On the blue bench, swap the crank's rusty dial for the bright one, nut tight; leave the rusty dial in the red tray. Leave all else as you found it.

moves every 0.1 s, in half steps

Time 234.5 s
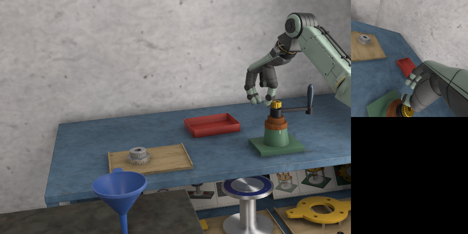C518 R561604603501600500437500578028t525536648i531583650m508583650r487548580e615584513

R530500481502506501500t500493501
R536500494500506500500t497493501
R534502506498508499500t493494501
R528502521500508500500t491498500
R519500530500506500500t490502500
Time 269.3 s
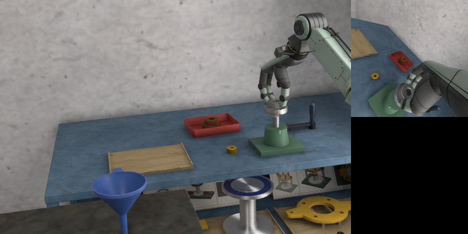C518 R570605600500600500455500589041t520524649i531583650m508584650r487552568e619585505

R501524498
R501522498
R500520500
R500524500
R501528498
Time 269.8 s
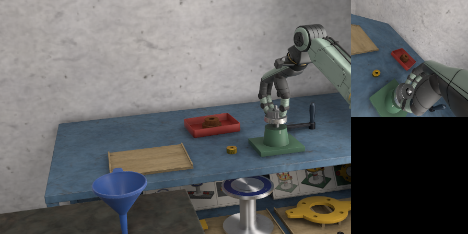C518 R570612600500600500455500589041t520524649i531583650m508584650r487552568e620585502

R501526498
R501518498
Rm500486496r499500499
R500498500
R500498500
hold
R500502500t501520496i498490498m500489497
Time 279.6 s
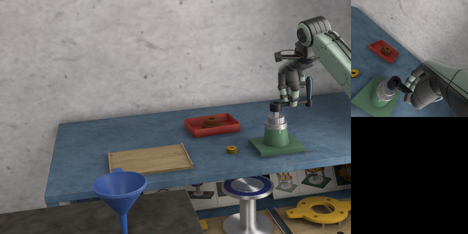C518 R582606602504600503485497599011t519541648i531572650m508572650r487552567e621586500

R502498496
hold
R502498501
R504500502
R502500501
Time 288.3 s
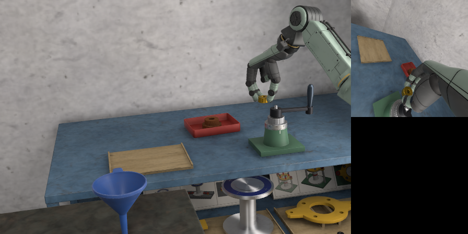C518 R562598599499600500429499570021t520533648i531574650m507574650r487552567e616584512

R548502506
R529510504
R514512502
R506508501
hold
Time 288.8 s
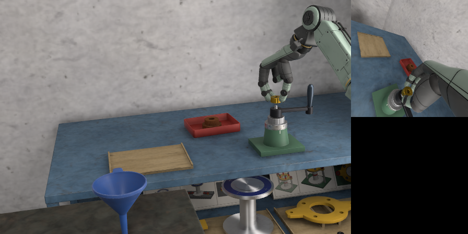C518 R570600600500600500429500570021t520533648i531574650m507574650r487552567e618585510

hold
hold
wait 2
R500506500
R500514500
R500514500
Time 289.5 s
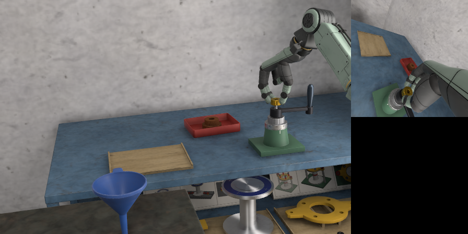C518 R570602600500600500429500570021t520533648i531574650m507574650r487552567e619585510

R500512500
R500510500
R500508500500504500500
R500504500500530500500
R500502500500556500500
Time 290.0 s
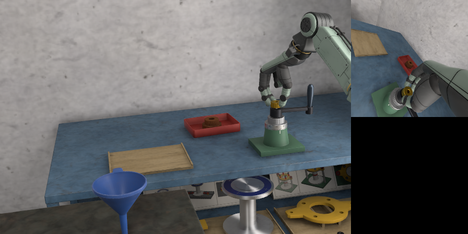C518 R570604600500600500441500580021t519533648i531574650m507574649r487552567e619585507

R500502500501566498500
R500504500501570498500
R500504500500570500500
R500502500500570500500
R500504500501572498500
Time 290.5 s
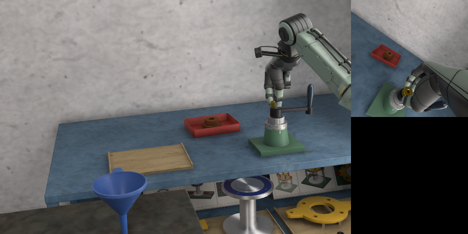C518 R570604600499600500495500600021t519533648i531574650m507574649r487552567e617585505

R500504500501574498500
R500502500501570498500
R500502500498546499500
hold
hold
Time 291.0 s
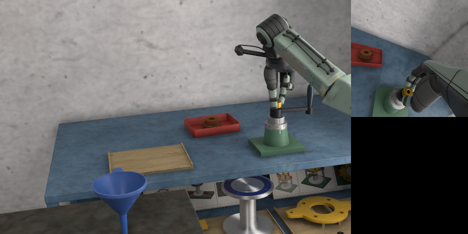C518 R570604600499600500542500591021t519533648i531574650m507574649r487552567e611584510

R500502500501500498500
hold
hold
R494504519500492500500t503520494i498489496m500491496
R488504538500484500500t501507499i499496499m500497499
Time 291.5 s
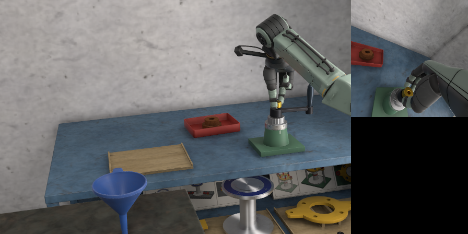C518 R570604601501600500538500592022t517529649i530569648m507572649r487552567e611584511

R488502547500482500500t501502500i500503501m500502501
R496502549502484501500t503505499i501507502m500503501
R512504542502482501500i501506501m500504501
R526502531502482501500t497507498i501503500m500503500
R536498513502482501500t494501499i500504500m500504500
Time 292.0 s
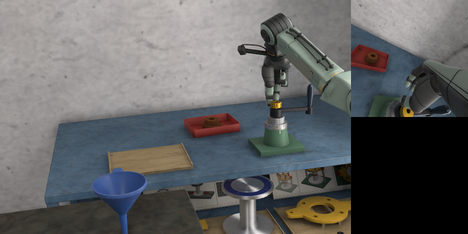C518 R570605611500600500523500597024t526532648i531576650m507576649r487552567e610583515

R538498499500482500500t492497500i500508500m500507500r500499504
R530500482500480500500t491492500m501506500r500498506
R517504470500480500500t492489501m501505500r500499507
R500504465500480500500t495487502r500499507
R485502465500482500500t499488502r500499506
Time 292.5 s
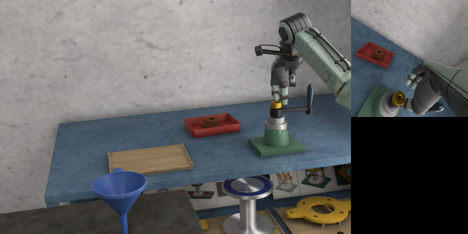C518 R575605605500600500505500600038t514526648i531583650m508583649r487550576e616585509

R475500474500482500500t502492501r500498505
R469500486500482500500t504497501r500499503
R466500498500482500500t504500501
R470500509500482500500t504503500
R477500518500482500500t504506500
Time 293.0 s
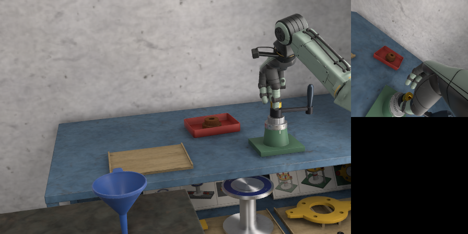C518 R567605603501600500487500599046t518518649i531583650m508583649r487548580e615585508

R483500528502484501500t503508499
R494500533501484503500t502511499
R507500534499482502500t499514499
R521500531500482500500t495515498
R532500523500482500500t491512498
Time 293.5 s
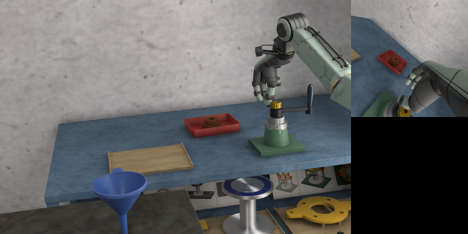C518 R566605611500600500472500596032t529532648i531583650m508583649r487548580e614584513

R539502502500480500500t487507499
R534502482502480501500t489499500
R518502469502482501500t493495501
R501500463500482500500t496493501
R488502467498482499500t500491502
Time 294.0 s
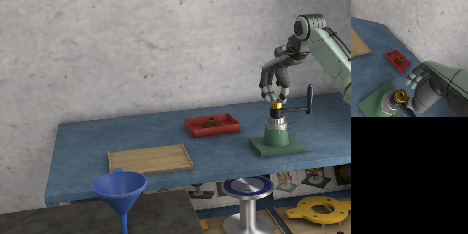C518 R571605605500600500455500589030t511534647i531583650m508583649r487548580e618585509

R479502473500482500500t504492502
R471502481500482500500t508493502
R465500489500482500500t511498501
R464500502500482500500t512503500
R467500516499482502500t511508500
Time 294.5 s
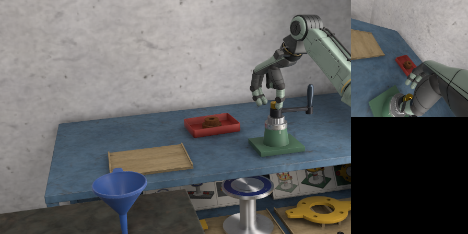C518 R564605602501600500440500580047t520517650i531583650m508583649r487548580e617585509

R477500527499484502500t507512499
R490500533500484500500t502514498
R504498535500482500500t496513498
R519498532500482500500t492509498
R531500520500482500500t490504500
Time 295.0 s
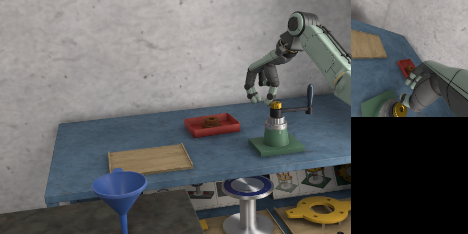C518 R563605609500600500428500569027t527537647i531583650m508583649r487548580e615583518

R537502501500482500500t489497501
R530502481500482500500t491492502
R521502468500482500500t493488502
R508502462500480500500t498486502
R495504461498482499500t502487502
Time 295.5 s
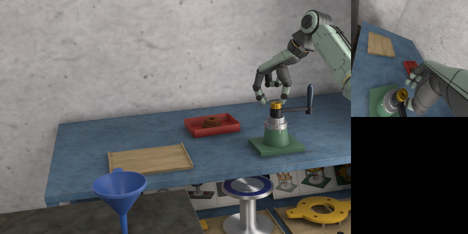C518 R568605603500600501417500556036t511528648i531583650m508583649r487548580e617584516

R484502467498482499500t506492502
R474500475500482500500t509497501
R467500490499482502500t508502500
R467502501497484501500t507506500
R470500513498482499500t504511500
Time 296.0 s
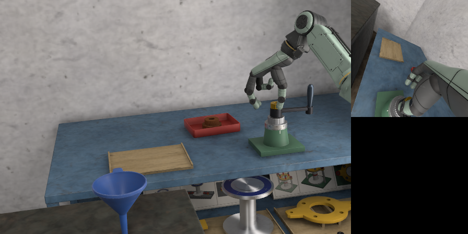C518 R562605599500600500409500541049t523515650i531583650m508583649r487548580e616583516

R476500524500482500500t501514499
R487500534502482501500t496516498
R501500538502482501500t491513498
R518500534502482501500t489509499
R533500519500480500500t487500500
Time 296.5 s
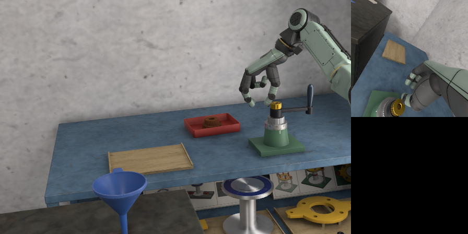C518 R561605606500600500403500525025t523539647i531583650m508583649r487548580e614581526

R538502499500480500500t490495501
R535502480500482500500t492490501
R524502469498482499500t497488502
R516502468498484499500t502488502
R519502476498490499500t507491502
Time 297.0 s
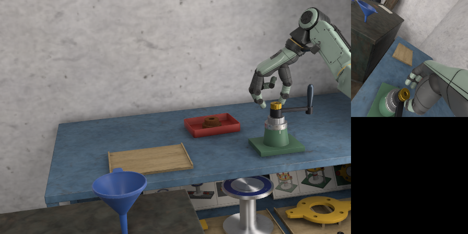C518 R568605601500600501400500509038t511526648i531583650m508583649r487548580e616581526

R524500486t509496501
R517498496t506500500
R506500501t503504500
hold
Rt501504500
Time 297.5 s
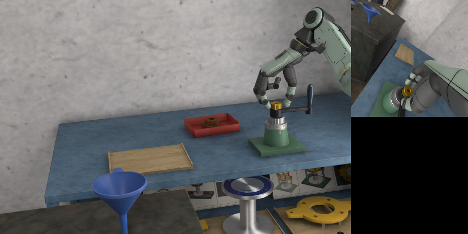C518 R570605600500600500400500508036t519528649i531583650m508583649r487548580e617581525

hold
hold
R485498485
R466498474
R459500480
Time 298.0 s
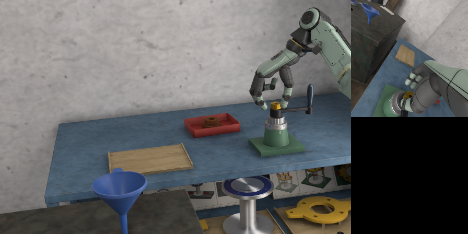C518 R566605596501600500400501508040t519524649i531583650m508583649r487548580e616582523

R458500492
R460502511t499507499
R466502527t497509499
R481500538t494508499
R495500546t489508498
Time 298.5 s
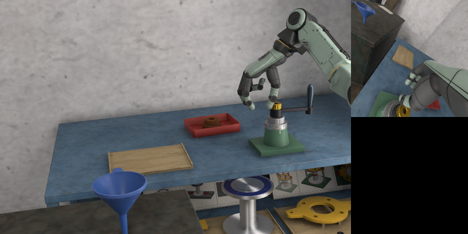C518 R558605599501600499400501509032t528532648i531583650m508583649r487548580e613580527

R516500542t487501499
R534502528t492497500
R539500506t496495501
R537498490t500495501
R526500475t503496501
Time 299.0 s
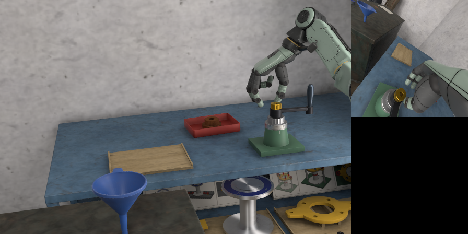C518 R567605604500600500400500508033t513531648i531583650m508583649r487548580e615580529

R514502467t506496501
R498500464t508498501
R483500464t509501500
R469500476t507505500
R461500489t505508499
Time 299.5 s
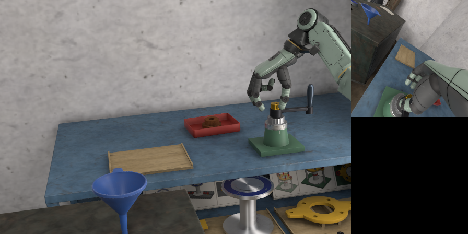C518 R564605596500600500400500508041t523524649i531583650m508583649r487548580e616582523

R461500509t501508499
R467500525t498508499
R482500536t495504499
R496500544t491505499
R515500541t488501499
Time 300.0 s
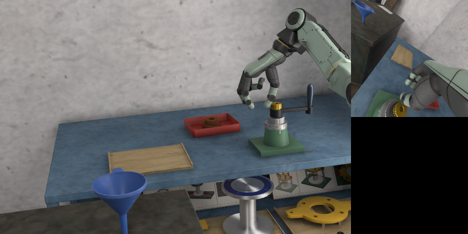C518 R558605602500600500400500509027t524537647i531583650m508583649r487548580e613580528

R533500530t488496501
R542502510t492492501
R539500491t496490502
R529500473t499492501
R519500467t502495501
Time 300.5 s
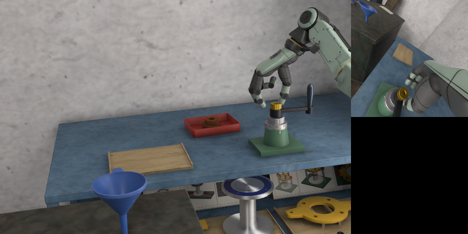C518 R568605602500600500400500508037t513527648i531583650m508583649r487548580e616580528

R516500479t504498501
R517502492t505500501
R512502499t504502500
hold
Rt501502499
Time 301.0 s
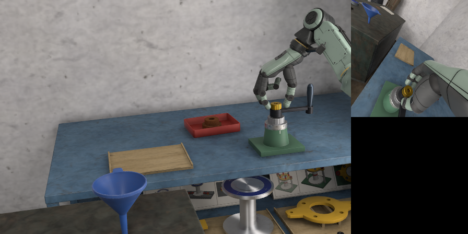C518 R570606600500600500400500508036t519528649i531583650m508583649r487548580e617581525

hold
Rt500501500
hold
hold
R484498486
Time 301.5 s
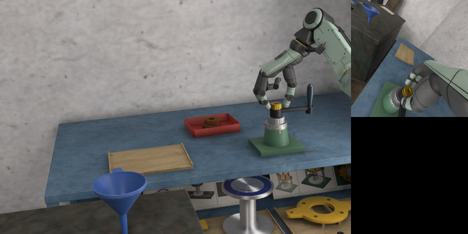C518 R570605599500600500400500508035t519529649i531583650m508583649r487548580e617581525

R467498475
R459500478
R458500492
R460500511t500508499
R466500527t497509498
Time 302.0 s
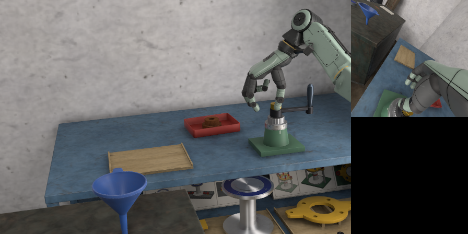C518 R560605596501600499400501509041t526523650i531583650m508583649r487548580e615582523

R479500539t494511498
R494498548t489510498
R516500544t487503499
R533502530t491497500
R539500506t496496501
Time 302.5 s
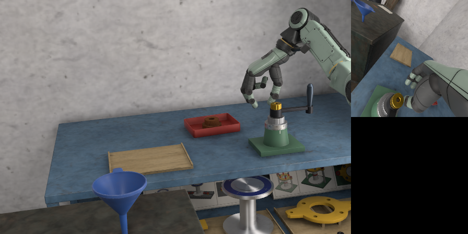C518 R563606605500600500400500508030t515535647i531583650m508583649r487548580e614579530

R537498490t500495501
R526500475t504495501
R518502469t506496501
R517500477t508498501
R516500488t508501501
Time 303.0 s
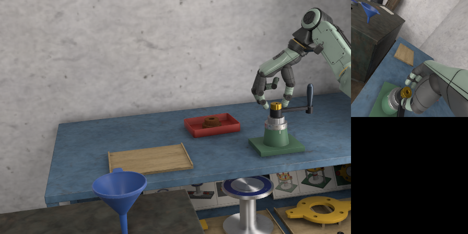C518 R569605600500600500400500508036t520528649i531583650m508583649r487548580e617581525

R511500496
Rt500501500
Rt498501499
hold
R500500500t499500500
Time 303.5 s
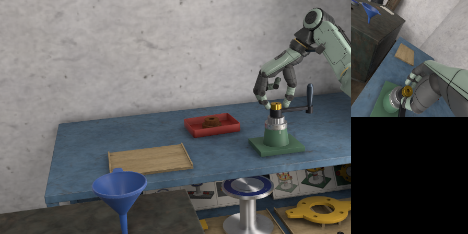C518 R570605600500600500400500508035t520529648i531583650m508583649r487548580e617581525

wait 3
Rt500502500m500499500
Rt500505500i500496500m500496500
hold
R500500500500502500500t500505500m500496500
Rt499504500i500496500m500496500
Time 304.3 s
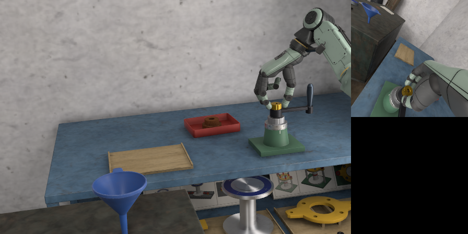C518 R570605600500600500400500509028t520533649i531580650m508580650r487548580e617581525

R500500500500504500500t499500500m500496500
R500500500500514500500t500507498i499498499m500497499
R501500498500524500500t502525492i498490497m499490496r500500497
R501500498500538500500t505541483i497482494m499483492r500500496
R500500500500550500500t507545479i497479492m499480490
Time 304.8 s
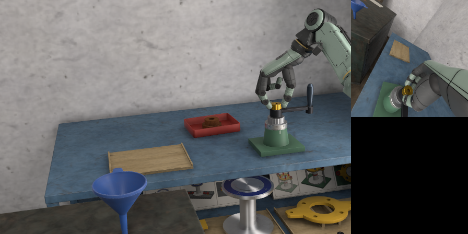C518 R571606599500600499404500527022t518536648i531578649m508577649r487548577e618583520

R498498499502556501500i497478492m499479490r500500496
R498498499502560501500
R497498501500562500500r500500497
R497498501501558498500r500501497
R497498501503534499500
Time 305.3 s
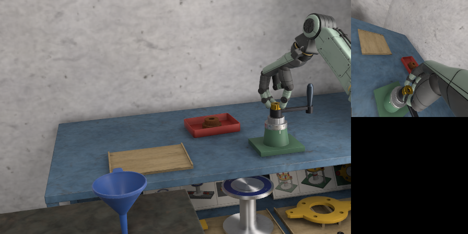C518 R571606599500600499433501574020t518537648i532577649m506576649r487549572e619585507

R499498502502512501500r500501497
hold
Rt509543480r500501497
hold
hold
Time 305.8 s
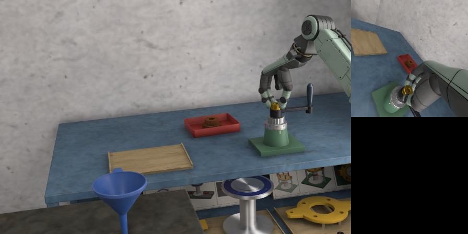C518 R571606599499600500437500578020t518537648i532577649m506576649r487550568e620585506

R497498501501528498500i495478492r500501499
R497500501501556498500
R497500501500566500500
R497498503500566500500
R498498504501564498500
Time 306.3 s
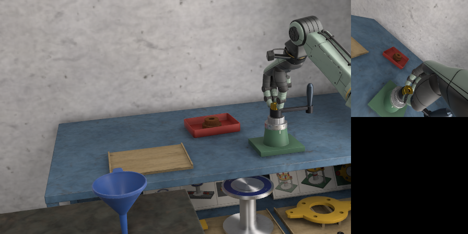C518 R570606599500600500478500598020t519537648i530578649m506576649r487551567e619585503

R498498504501544498500
R498498504500518500500
hold
hold
hold
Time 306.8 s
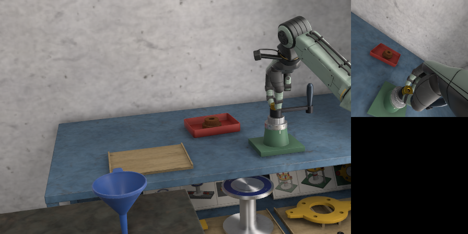C518 R570606599499600500498500600020t519537648i530578649m506575649r487551567e618585504

R498500504501532498500
R498500504501564498500
R498500504498578499500
R498500504498582499500
R500498504499560497500
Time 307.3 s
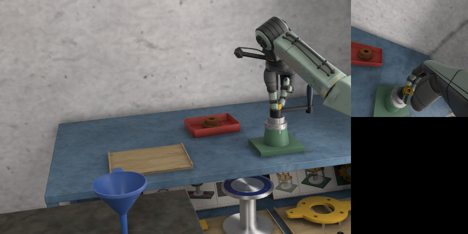C518 R570606599499600500550500587020t517537648i530577649m506576649r487551567e610584511

R501498503499526497500
R502498501498508499500
Rt514544479
hold
hold
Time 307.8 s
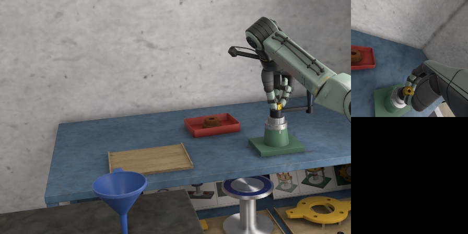C518 R569606599500600500559500580020t515537648i530576649m506577649r487551567e607583513

Rt509530489i498486495m501486494
R504498502500498500500t502507498i500497499m500496499
R504498502500484500500t500499500i500501500m499500500
R502498501498468499500m499501500
R503500499498448499500t500501500i499501500
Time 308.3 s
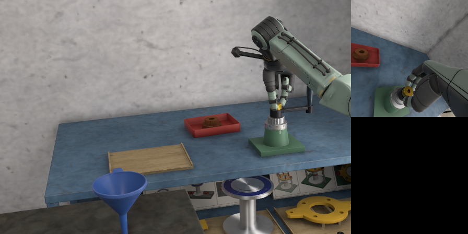C518 R570605599500600500549500587025t515533648i531578649m506577649r487551567e610584511

R503500499500430500500t500501500i500501500m500502500
R503500499500424500500t499499499i500504500m500504500
R503500499500428500500t502494499i500507500m501506500r500498504
R503502499499430502500t503494499i500507500m502505500r500497507
R500502500499430502500t504496500i500503500m502502500r500497508
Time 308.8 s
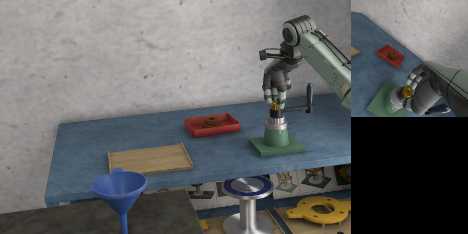C518 R570605599501600499485501599036t516529648i530584649m507583649r487549571e618585504

R502502501502432501500t503500501r500499507
R502500501502434501500i500498500r500500505
R502500501499456502500r500500504
R500498500499482502500r500500502
hold
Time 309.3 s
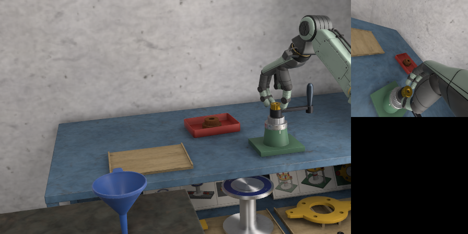C518 R570605599500600500442500582036t519529649i530583649m508584649r487548579e619585505

hold
hold
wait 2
Rt500502500i500499500m500498500
Rt500505500i500497500m500496500
hold
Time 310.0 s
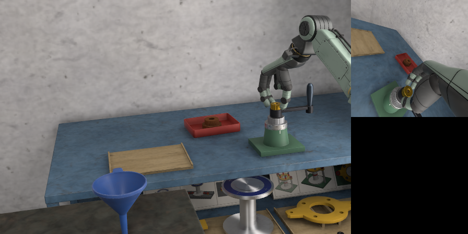C518 R570605599500600500442500582032t519531649i530582649m508582649r487548579e620585505

R500500500500502500500t500504500i500497500m500496500
Rt500504500i500497501m500496501
R500500500500504500500t500499500i500497501
R500500500500514500500i500496500m500499500
R500502500500524500500t500501500i500499500
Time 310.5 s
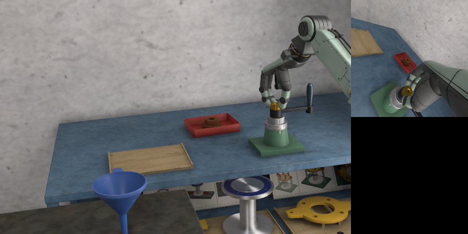C518 R570605599500600500447500585027t519532649i531578650m508578650r487548579e620585505

R500502500500538500500t502519495i499491497m500491496r500501499
R501500498500550500500t504535487i498483494m499483493r500500497
R498498499501556498500t506546479i497477491m499477489r500500496
R500498500501554498500t508544480
R500498500500534500500t511544480m499476489r500500497
